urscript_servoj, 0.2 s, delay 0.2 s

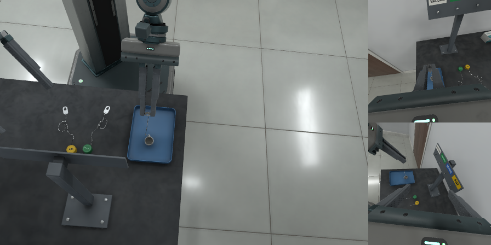R joints 82 108 -52 137 -83 63 9, 434 -466 288, 73 15 -67, 36 -91 18, 128. L joints 133 -8 -122 106 67 -30 -87, 567 -250 198, 50 -49 -72, -70 -71 0, 14. Torso joints 576. Camera 847 -447 870, -27 33 -91, 66 75 8
servoj([1.4306, 1.8874, -0.9103, 2.3955, -1.4563, 1.1058, 0.1620]) # right
rq_move(0) # right
servoj([2.3141, -0.1448, -2.1297, 1.8458, 1.1726, -0.5282, -1.5157]) # left
rq_move(227) # left
set_torso([0.576])

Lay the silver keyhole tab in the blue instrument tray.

servoj([2.0955, -0.1553, -2.1804, 1.9013, 0.9006, -0.6418, -1.3534]) # left
rq_move(238) # left
